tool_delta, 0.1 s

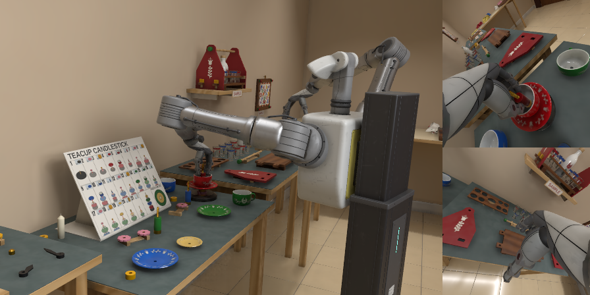R 365 239 2114, 0 100 0, -76 0 65, 104, tips 9 -10 133, 25 112 135, 7 113 135, -11 113 131. L -58 458 1849, -2 100 -2, -61 -2 -79, 27, tips 15 -29 133, 25 -73 135, 7 -72 135, -12 -45 62. Base. Camera 570, 1 19 98, 100 -5 0

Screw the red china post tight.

R500500500500500500500 L500499500501500465501t500501501i500499500m500499500r501501506 B500500500
